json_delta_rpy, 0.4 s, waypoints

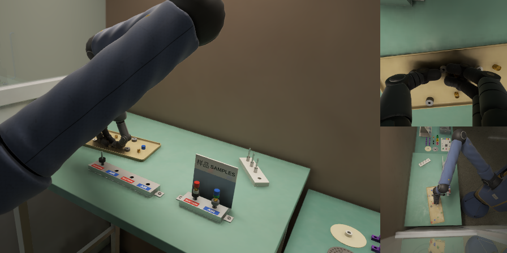R 616 -531 5, 1 0 -100, 73 68 1, 7, tips 0 -16 158, 15 14 159, -15 12 159. Base. Camera -394 -479 501, 88 -30 -37, -28 -95 9

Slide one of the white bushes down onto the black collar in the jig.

{"arm": {"position": {"x": -8.7, "y": 1.8, "z": 23.7}, "rotation": {"roll": 0.1, "pitch": 0.2, "yaw": 5.5}, "grip": 0.02, "thumb": {"thumb_x": 0.0, "thumb_y": 0.9, "thumb_z": -0.1}, "index": {"index_x": 0.0, "index_y": -2.3, "index_z": -0.4}, "middle": {"middle_x": 0.0, "middle_y": -1.2, "middle_z": 0.1}}}
